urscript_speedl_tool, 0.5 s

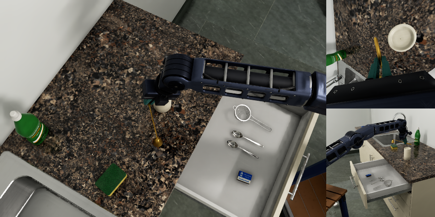R -50 939 411, -40 92 2, 91 39 15, 9. Camera 1234, 0 93 38, 100 0 0

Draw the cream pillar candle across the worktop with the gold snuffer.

speedl(in_tool([0.101, 0.041, -0.024, -0.06, 0.28, 0.65]), a=5)
rq_move(255)
